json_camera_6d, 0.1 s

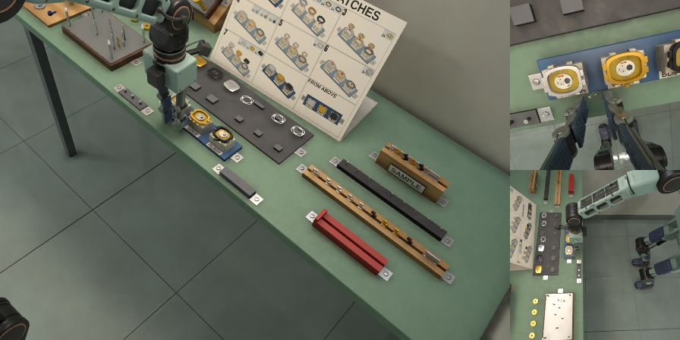R -188 -118 1046, -11 61 78, 78 54 -32, 25. Base. Camera 1616, 11 -62 -78
{"arm": {"position": [-0.188, -0.118, 1.046], "rotation": [0.620, -0.575, 0.533, 0.777, 0.544, -0.316], "gripper": 0.025}, "base": [0.000, 0.000, 0.000]}

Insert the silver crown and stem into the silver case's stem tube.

{"arm": {"position": [-0.188, -0.117, 1.047], "rotation": [0.621, -0.575, 0.533, 0.776, 0.545, -0.317], "gripper": 0.025}, "base": [0.000, 0.000, 0.000]}
